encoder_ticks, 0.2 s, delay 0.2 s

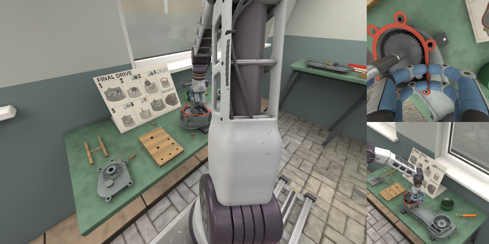R joints 36 24 104 0 53 -11, 729 -310 104, -2 2 -100, 90 -43 -3, 1, tips 18 -9 130, 18 8 130, -18 9 130, -18 -8 130. Torso joints 328. Base. Head -39 40. Camera 303 136 490, 59 -48 -64, -63 -77 0
2462,2326,3233,2051,2653,1925,1,18,-9,130,18,8,130,-18,9,130,-18,-8,130,328,0,0,2048,1601,2504

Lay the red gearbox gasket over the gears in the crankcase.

2462,2331,3237,2051,2644,1925,0,18,-8,129,18,6,129,-18,6,129,-18,-6,129,328,0,0,2048,1601,2504
